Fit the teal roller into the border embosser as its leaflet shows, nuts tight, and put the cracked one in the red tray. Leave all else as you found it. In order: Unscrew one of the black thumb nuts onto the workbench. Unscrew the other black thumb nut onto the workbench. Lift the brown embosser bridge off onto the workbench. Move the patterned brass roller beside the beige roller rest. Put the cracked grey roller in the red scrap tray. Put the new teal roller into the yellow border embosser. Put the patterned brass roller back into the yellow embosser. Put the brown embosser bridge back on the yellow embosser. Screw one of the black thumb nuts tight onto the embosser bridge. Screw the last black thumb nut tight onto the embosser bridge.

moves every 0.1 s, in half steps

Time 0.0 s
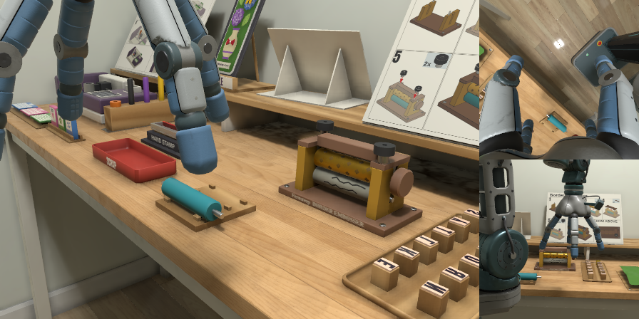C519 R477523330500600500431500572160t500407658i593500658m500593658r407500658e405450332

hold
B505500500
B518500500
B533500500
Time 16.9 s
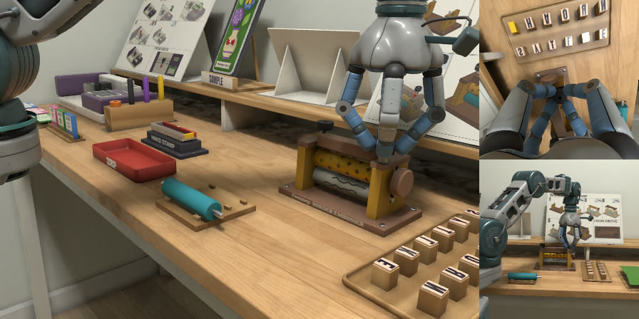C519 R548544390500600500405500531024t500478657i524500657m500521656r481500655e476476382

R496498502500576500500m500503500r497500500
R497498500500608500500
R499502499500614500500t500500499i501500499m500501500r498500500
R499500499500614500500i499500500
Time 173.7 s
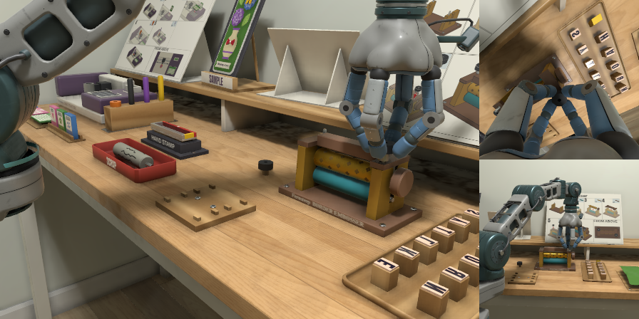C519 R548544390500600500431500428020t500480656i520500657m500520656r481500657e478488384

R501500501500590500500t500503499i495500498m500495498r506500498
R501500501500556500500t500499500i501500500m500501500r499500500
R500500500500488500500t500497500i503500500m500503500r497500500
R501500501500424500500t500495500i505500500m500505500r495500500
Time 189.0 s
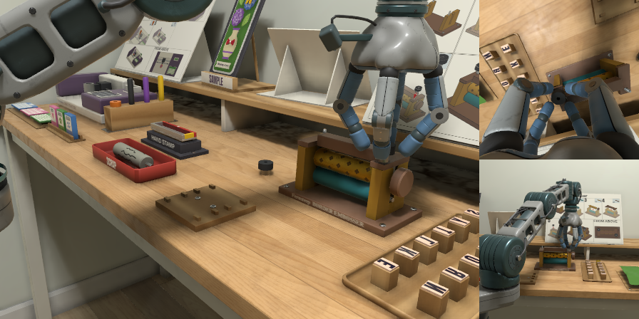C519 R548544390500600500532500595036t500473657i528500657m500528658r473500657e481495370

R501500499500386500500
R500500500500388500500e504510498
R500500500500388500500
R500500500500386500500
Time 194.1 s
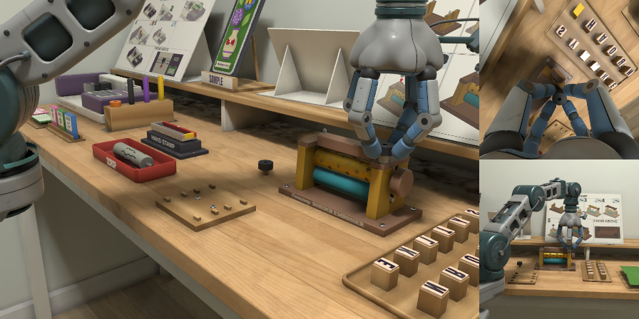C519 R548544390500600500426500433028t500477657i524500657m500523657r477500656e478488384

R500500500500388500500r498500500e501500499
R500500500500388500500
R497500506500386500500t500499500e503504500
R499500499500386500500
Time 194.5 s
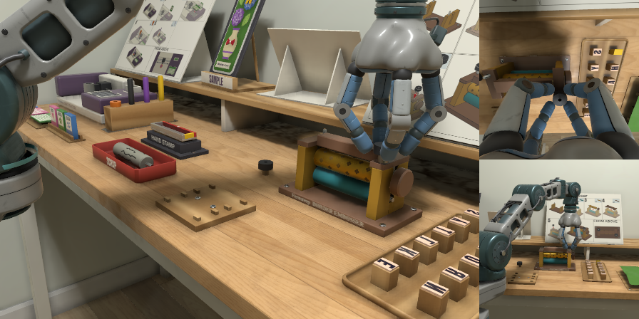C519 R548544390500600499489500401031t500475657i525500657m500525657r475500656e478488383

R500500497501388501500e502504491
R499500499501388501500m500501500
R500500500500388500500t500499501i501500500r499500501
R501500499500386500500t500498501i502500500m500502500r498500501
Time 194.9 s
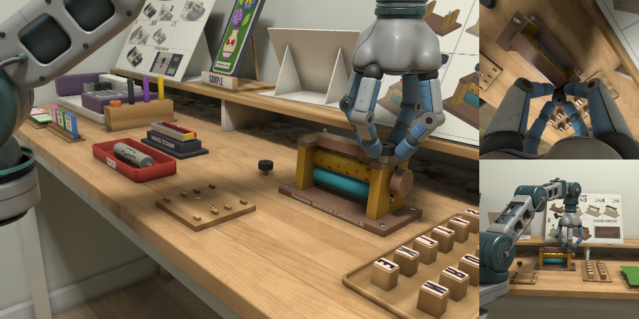C519 R548544390500600500574500433033t500474657i525500657m500526657r475500656e478488380

R500500500500388500500
R497500503501388501500e503510467
R499500501501388501500i503500501r499500500
R503500497501388501500e509520470
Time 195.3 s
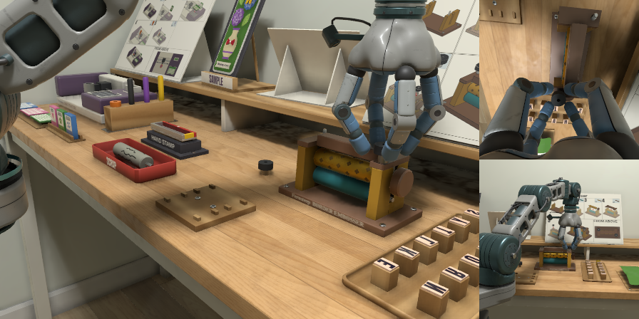C519 R548544390500600500600500510036t500473657i526500656m500528657r474500657e478488374

R501500501500388500500i503500501e513524474
R503500500500388500500e512530481
R501500499500388500500i503500501e511526491
R500500500501388501500i501500501e503518500
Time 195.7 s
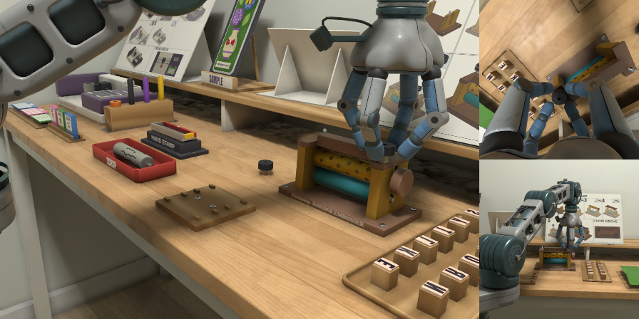C519 R548544390500600500560500580036t500473657i529500657m500528657r473500657e480493369

R499500501500386500500i499500500r499500500
R499500504500386500500i499500500e504514498
R500500500500388500500
R501500499500388500500
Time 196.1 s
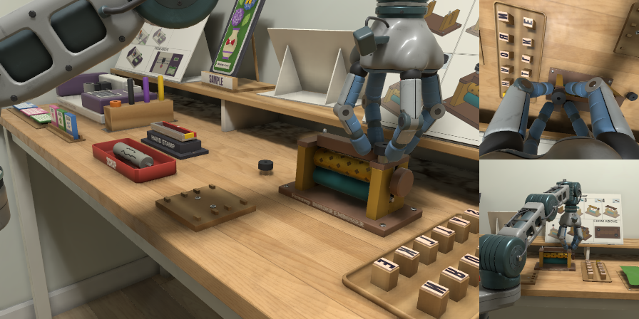C519 R548544390500600500480500598036t500473657i528500658m500527657r472500657e481496369

R500500500500388500500e503508500
R500500500500388500500
R500500500500390500500t500505500i495500500m500496500r504500500
R500500500500410500500
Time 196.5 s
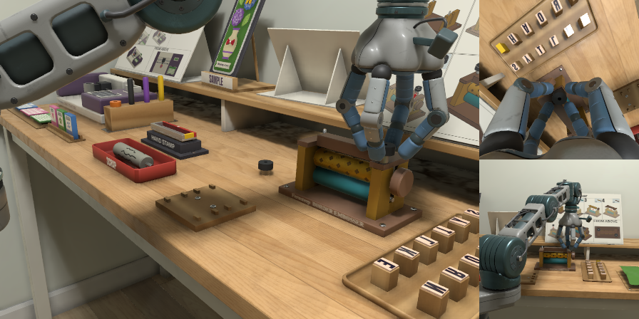C519 R548544390500600500415500552034t500474658i527500658m500527657r473500657e481497369

R499500501500436500500t500505500i495500500m500495500
R500500500500466500500t500504500i495500500m500495500r504500501
Rt500503500i495500500m500496500
R500500500t500500499i499500500r504500500
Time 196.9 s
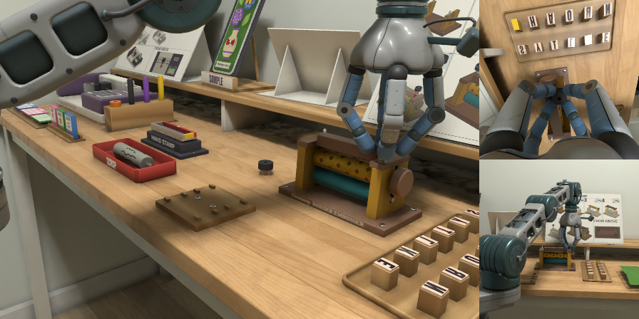C519 R548544390500600500403500524024t500479658i522500658m500522658r478500658e481497369

Rt500506497i492500496m500493497r506500497
R500502500500508500500t500511494i484500491m500485492r513500493
R500500500500546500500t500515493i478500488m500480489r517500490e501504499
R500500500499588499500m500479488r517500490
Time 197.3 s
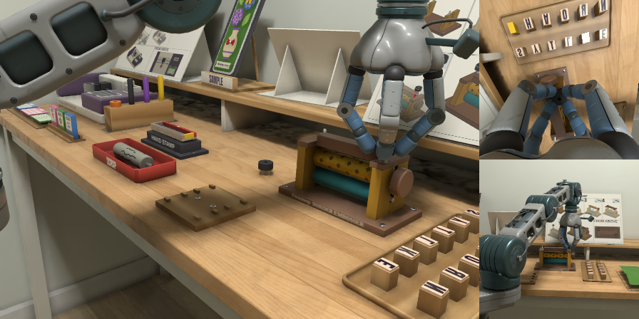C519 R548544390500600500407500537021t500480656i520500657m500520657r481500656e481497369

R500498500499608499500i479500489
R500498500500612500500r517500491e500498503
R500498500500614500500
R499498501500614500500
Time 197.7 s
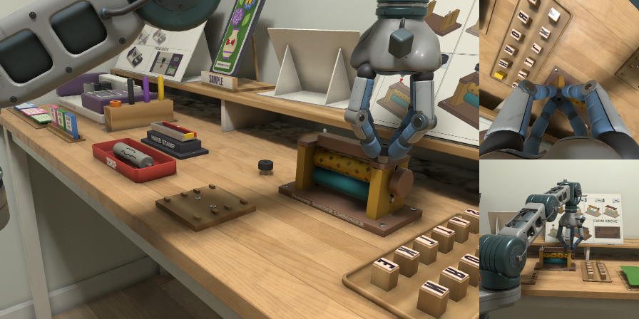C519 R547544389499600499463500593020t500480656i518500656m500519656r479500656e481496369

R503498503501614499500i482500490r520500489
R501498501500614500500e499494504
R501498501500614500500
R501500501500614500500e496488507
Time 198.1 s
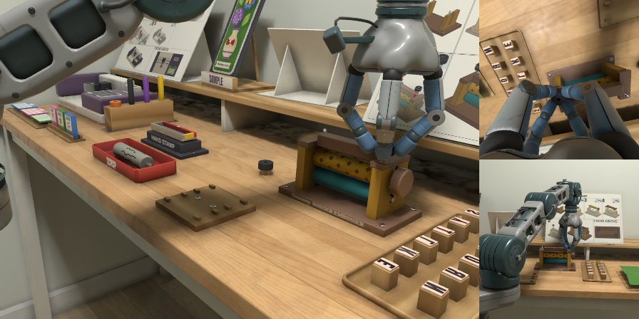C519 R548544390499600500545500590020t500480657i519500657m500519656r480500656e480494370

R501498501500614500500e493484507
R501498501500612500500e492482512
R500498500499612499500
R501498501499614499500e494482519
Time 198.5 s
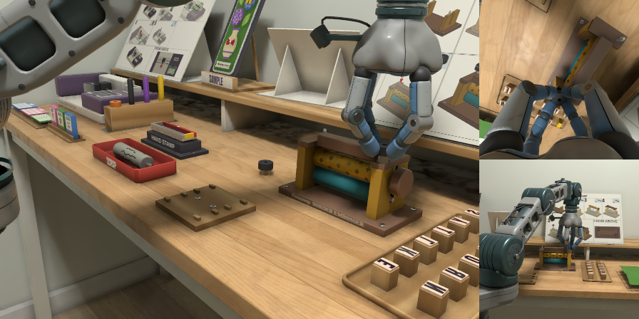C519 R547544390499600500593501537020t500482656i519500657m500521657r480500656e479490373

R501500501500614500500
R501500501500614500500
R501500501499614499500
R500500500499612499500
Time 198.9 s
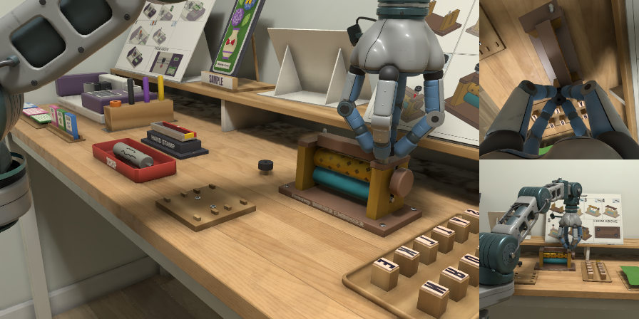C519 R548544390499600501589501455020t500481656i519500656m500520656r480500656e479489378

R500498500499612499500
R500498500499614499500
R499498501499614499500
R500500500500614500500t500510495i484500491m500482490r515500492
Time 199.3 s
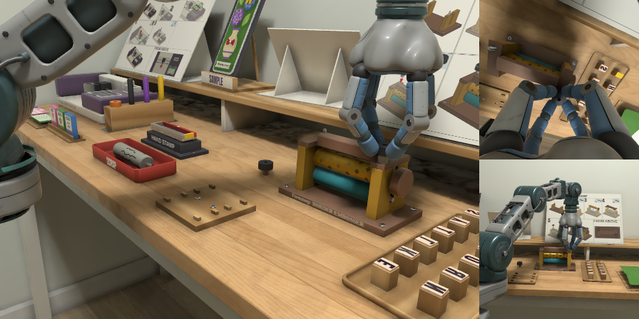C519 R548544390500600500517500402020t500481656i519500657m500520657r480500656e479489383

R499500501500614500500t500512494i482500490m500479489r518500491
R499500501497614500500i481500489m500478488r519500490
R499500501497614500500
R499500501500612500500
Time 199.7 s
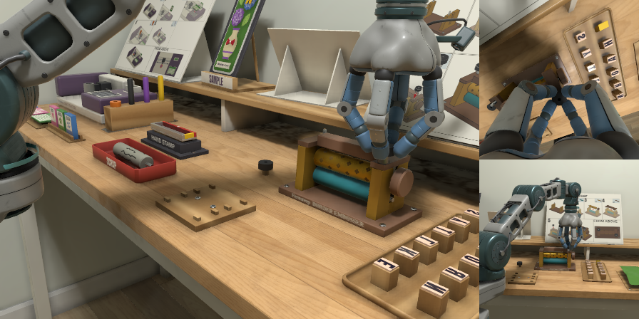C519 R548545390500600500439500420020t500481656i520500656m500520657r480500656e478488383

R500498500500592500500
R499498501500568500500
R499500501500538500500
R499500501500516500500
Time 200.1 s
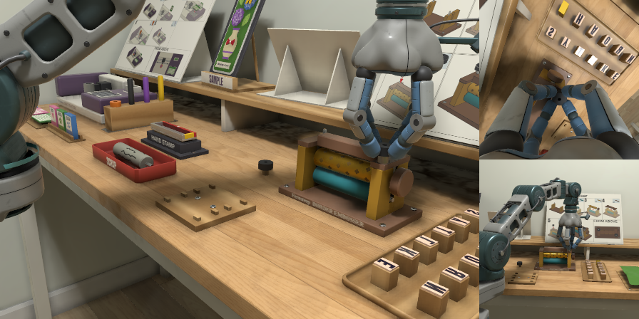C519 R548544390500600500410500457021t500481656i520500657m500520657r480500656e478488384

hold
hold
Rt500506497i489500495m500489494r510500495
Rt500499500i499500500m500499500r499500500
Rt500498500i502500500m500502500r498500500
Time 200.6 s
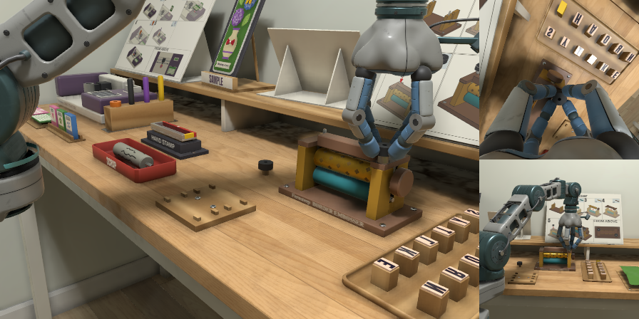C519 R548544390500600500409500459024t500479657i521500657m500522657r479500656e478488384

Rt500496500i504500500m500504500r496500500
Rt500490500i510500499m500509499r490500500
R500500500t500489501i511500500m500510500r488500501
Rt500493500i508500500m500507500r487500501
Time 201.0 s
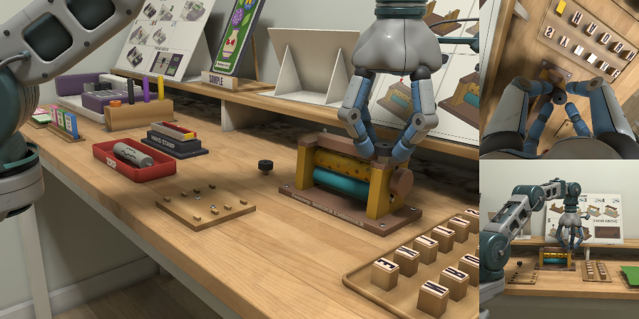C519 R548544390500600500408500461043t500469657i531500657m500531657r470500656e478488384

Rt500498500i503500500r490500501
Rr492500501
Rr495500501
Rr497500501
Rr499500501
hold
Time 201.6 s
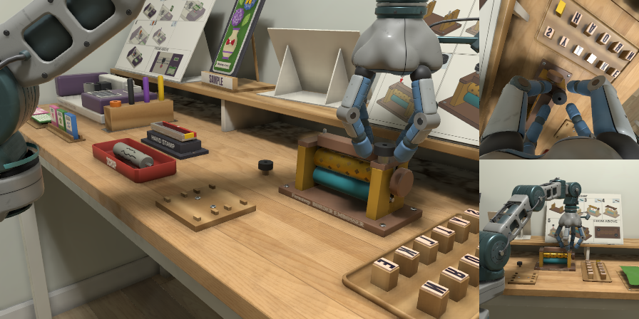C519 R548544390500600500408500461045t500468657i532500657m500532657r463500657e478488384

R501492501r500500501e495490485
R501474501r501500501e494484465
R496458502500492500500t500498500i501500500m500501500r503500500e497488465
R489448512500470500500i501500501r503500500
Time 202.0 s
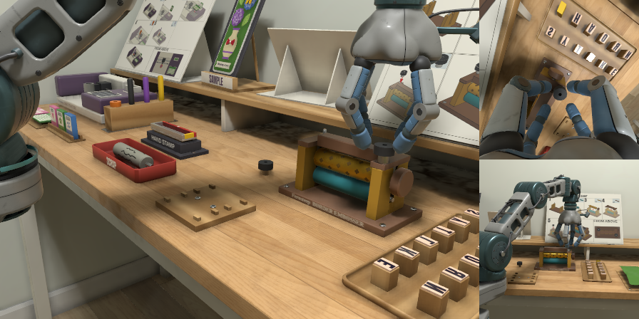C519 R547540390500600500409500459046t500468657i533500657m500533657r464500658e477485378

R486456530500442500500r503500500
R471470549500418500500
R463480555500404500500
R462488552500398500500
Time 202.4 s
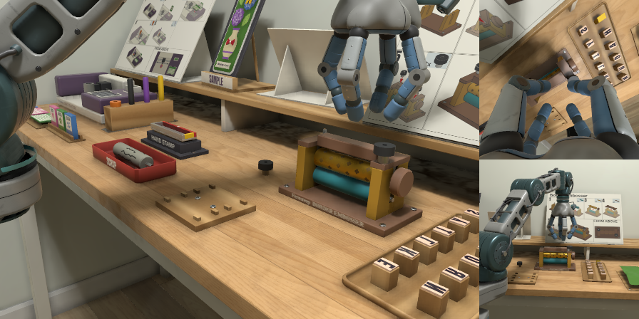C519 R542533399500600499444500417048t500466657i534500658m500533657r466500658e474482381

R467496551501396501500
R467500548501398501500
R467502548501398501500
R468502547500396500500
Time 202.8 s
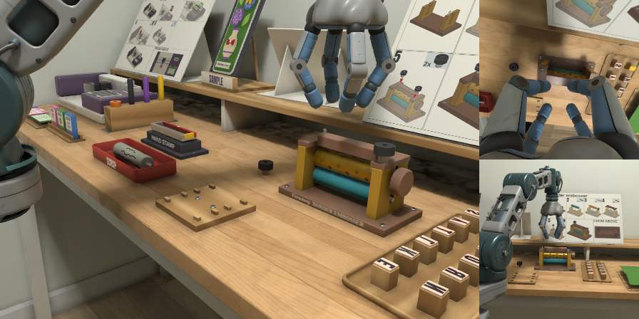C519 R535532410501600500517500402048t500466657i534500658m500533657r466500658e468478384

R468506547500396500500
R468508544501398501500
R466512542501398501500e489498500
R465514547501398501500e494504497
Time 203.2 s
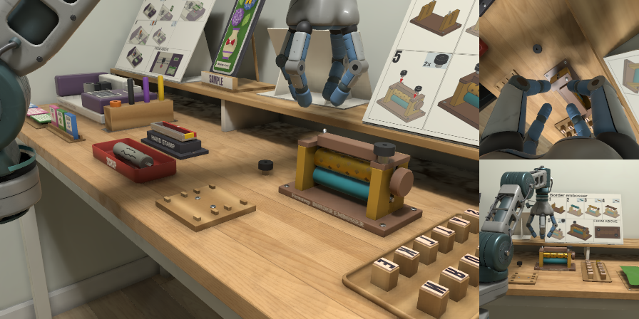C519 R528533420501600500581500441048t500466657i534500658m500533657r467500658e467477385

R468514544500398500500e500508503
R467518548501398501500e503510511
R464524551501398501500e508516515
R464530551500400503500e509524519
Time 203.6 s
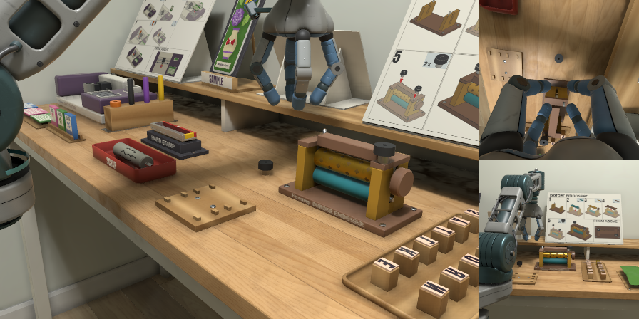C519 R521536430501600500599499514048t500466657i534500658m500533657r467500658e468480387

R467536548499410501500e511532521
R473540538500434500500e515538514
R482538522501462501500
R493526507501484501500
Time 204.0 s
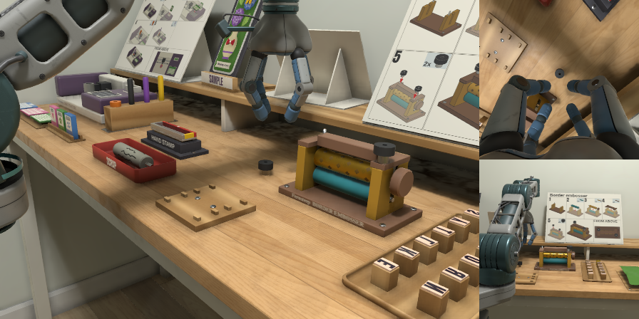C519 R516544438500600500580500560048t500466657i534500658m500533657r467500658e471488390

R499512504
R500504500
hold
hold
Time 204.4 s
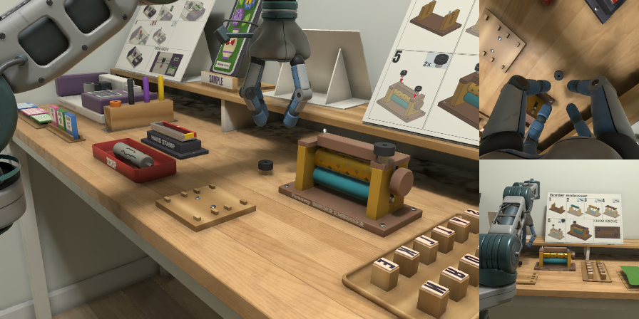C519 R515546439500600500579500562048t500466657i534500658m500533657r467500658e471490390

hold
hold
R493518502
R483540504
R482566502
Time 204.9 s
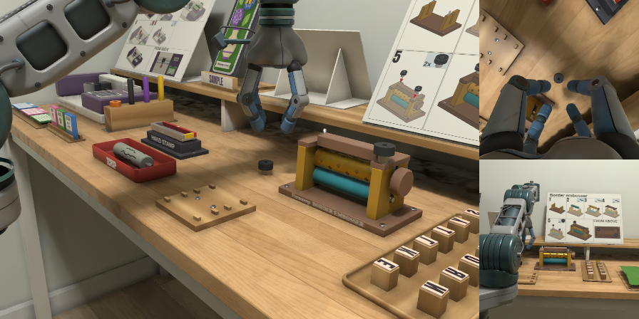C519 R514550439500600500579500561048t500466657i534500658m500533657r467500658e472494389

R483580501
R490574502
R496556502
R500538500
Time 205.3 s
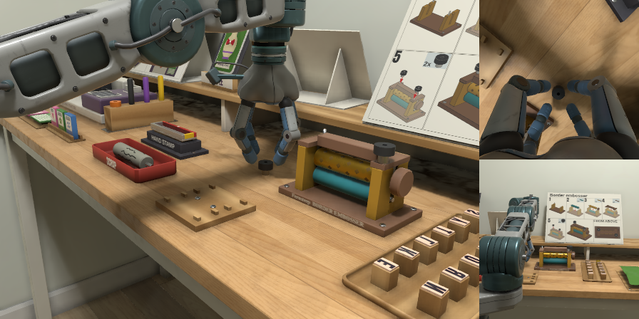C519 R511564439500600500579500562048t500466657i534500658m500533657r467500658e473508388

R500528497
R500514500
hold
hold
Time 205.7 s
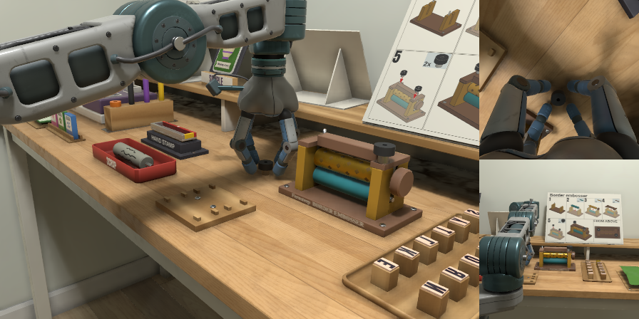C519 R511568439500600500579500562048t500466657i534500658m500533657r467500658e473512388

Rt500505501i493500500m500495501r507500500
Rt500511501i487500500m500489501r513500500
Rt500511500i487500499m500489500r513500499
Rt500506500i494500500m500494500r507500500
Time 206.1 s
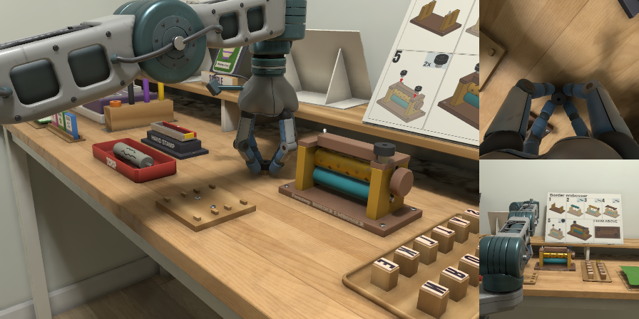C519 R511568439500600500579500562028t500476658i522500658m500524658r478500658e473512388

Rt500503499i498500499m500497499r502500499
Rt500505497i491500496m500492496r509500496
Rt500511495i483500491m500484492r518500491
Rt500514493i477500488m500479489r523500488
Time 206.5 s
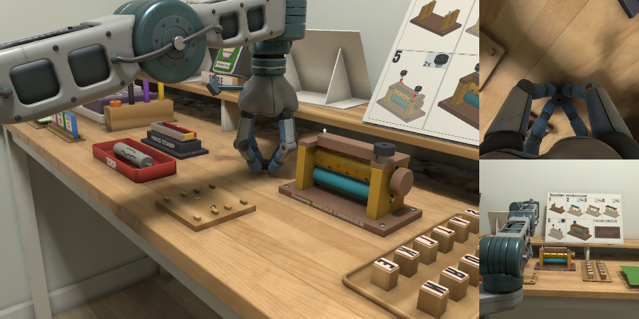C519 R511568439500600500579500562023t500478657i521500657m500520656r479500657e473512388

Rr522500488
Rm500481490
hold
hold
R500480500500492500500
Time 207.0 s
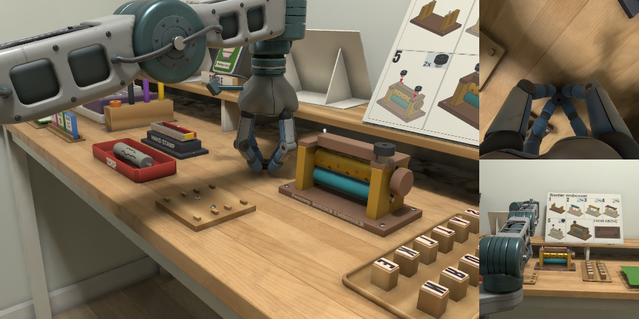C519 R511568439500600500579500562022t500479656i521500657m500520656r480500657e473512388

R500456500500480500500
R500434500500448500500
R500422500500418500500
R503422497500402500500
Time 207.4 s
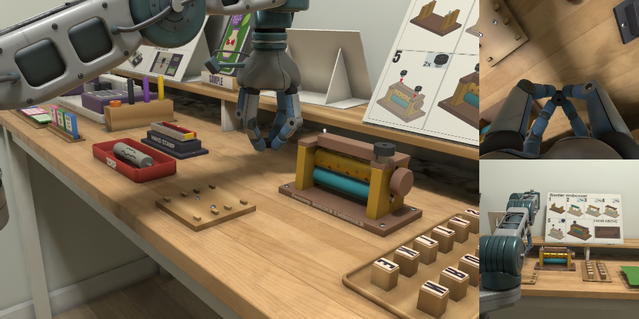C519 R512555439500600501552499585022t500479656i521500657m500520656r480500657e473499389

R508428494499398501500
R517436488499398501500
R522444485499400499500
R527454479499408499500
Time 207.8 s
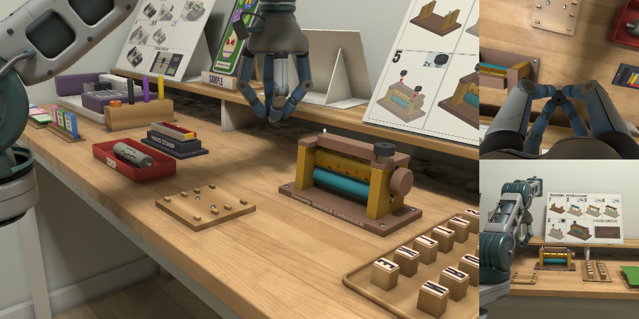C519 R515541437500600501480499598022t500479656i521500657m500520656r480500657e471485393

R532462478499416499500
R532470478499422499500
R532476478499432499500
R533480476499438499500
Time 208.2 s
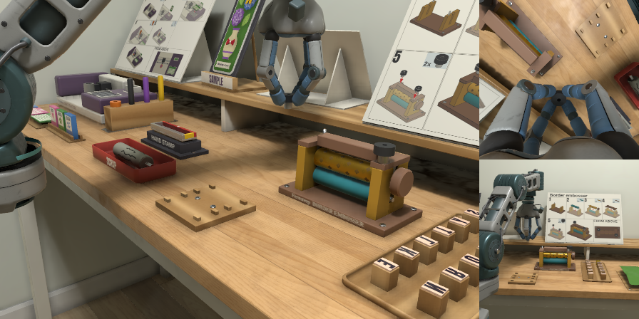C519 R520535432499600500429499571022t500479656i521500657m500520656r480500657e466478395

R534482477500440497500
R540484474500436497500e493496507
R547490470499432499500e505508510
R547496473499432499500e520520505
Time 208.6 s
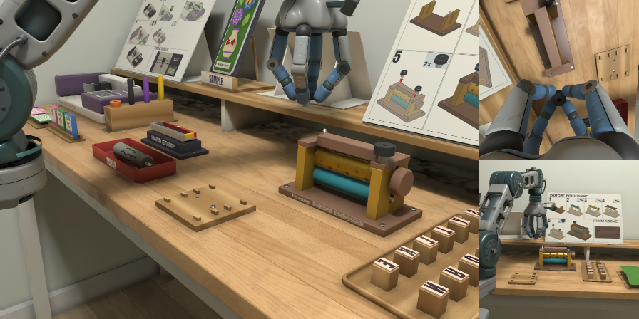C519 R526534427499600500407499536022t500479656i521500657m500520656r480500657e464477396

R546514477501440499500e535528489
R536532484501452499500e549536461
R521536489501474499500e548538451
R507528493e531528461
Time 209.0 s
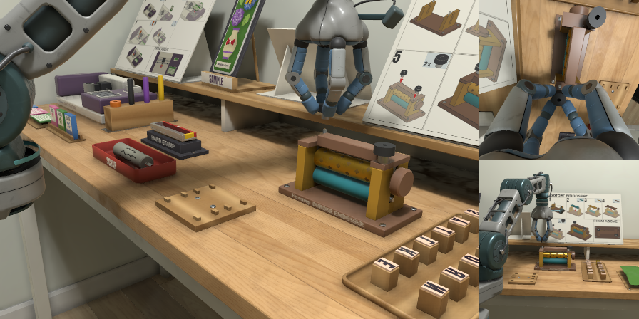C519 R534539423500600499400500496022t500479656i521500657m500520656r480500657e472483391

R497518500
hold
hold
R499500499500500500500
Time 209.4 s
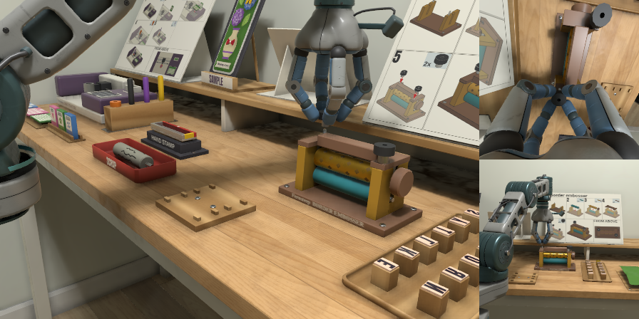C519 R534541423500600500400500496022t500479656i521500657m500520656r480500657e474485388

hold
Rt500512494i478499488m500482491r522499488
hold
R501502499
R500504497
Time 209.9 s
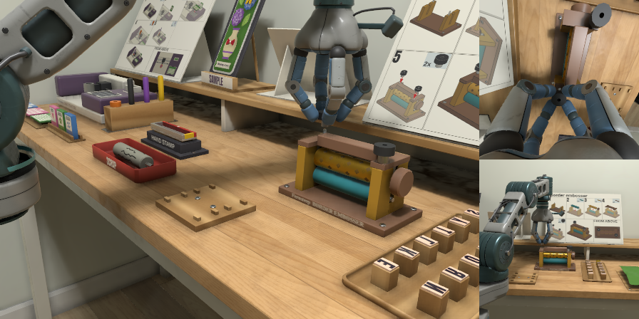C519 R534541423500600500400500496022t500479656i521500657m500520656r480500657e474485388

R500504497
R500504497
R500506500
R500508500
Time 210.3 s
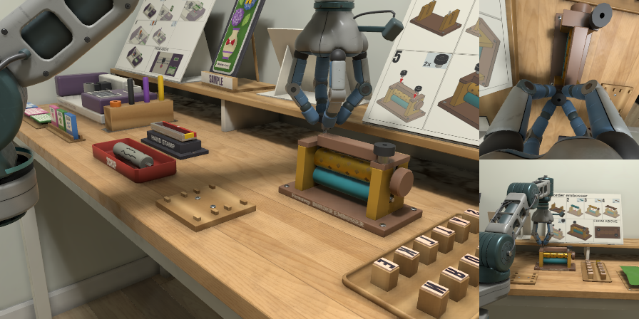C519 R534542422500600500400500496022t500479656i521500657m500520656r480500657e475486387

Ri478499489r522499488
Ri478499489r522499488
Ri478499489r522499488
R500500500i478499488r522499488
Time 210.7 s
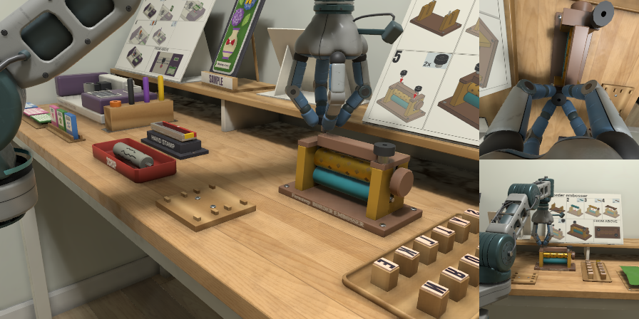C519 R534543422500600500400500496022t500479656i521500657m500520656r480500657e475487386

Ri478499488r522499488
Ri478499488r522499488
R500504500i478499488r522499488
R501508501500510500500i478499488r522499488
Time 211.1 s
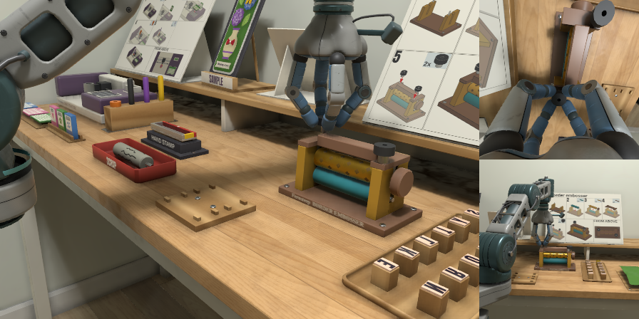C519 R534544422500600500400500497022t500479656i521500657m500520656r480500657e475487386

R501508501500552500500i478499488r522499488
R501502501500592500500t500512495i478499488r522499488
R501500501500610500500i478498488r522498488
R501500501500614500500i478498488r522498488
